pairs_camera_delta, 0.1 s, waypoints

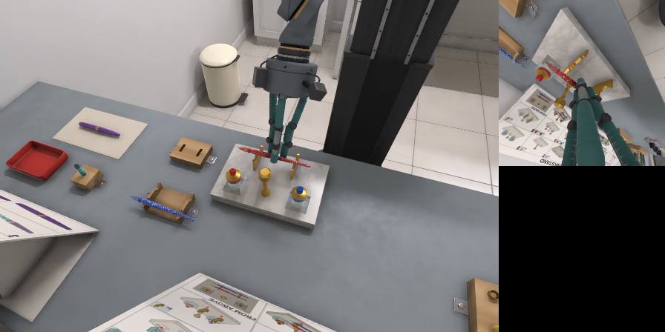R 60 -25 632, -12 90 42, 33 -36 87, 17. Camera 571, -6 -60 -80

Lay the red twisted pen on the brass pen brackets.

position x=+1 y=+4 z=+6 grip=-4
